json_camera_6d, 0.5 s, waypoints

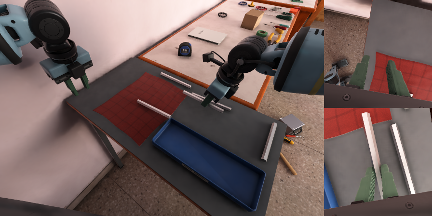R 158 -23 530, -22 51 83, 61 -60 52, 13. L -267 -65 487, -11 58 81, 62 -60 51, 31. Base. Head 8 50. Camera 441, 0 -64 -77
{"right": {"position": [0.158, -0.023, 0.530], "rotation": [-0.762, -0.623, 0.175, 0.608, -0.597, 0.524], "gripper": 0.013}, "left": {"position": [-0.267, -0.065, 0.487], "rotation": [-0.780, -0.554, 0.291, 0.616, -0.600, 0.511], "gripper": 0.031}, "base": [0.000, 0.000, 0.000], "head": [0.143, 0.874]}

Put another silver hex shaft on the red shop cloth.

{"right": {"position": [-0.026, -0.033, 0.516], "rotation": [-0.759, -0.624, 0.184, 0.615, -0.596, 0.516], "gripper": 0.007}, "left": {"position": [-0.267, -0.065, 0.487], "rotation": [-0.780, -0.554, 0.291, 0.616, -0.600, 0.511], "gripper": 0.031}, "base": [0.000, 0.000, 0.000], "head": [0.143, 0.874]}
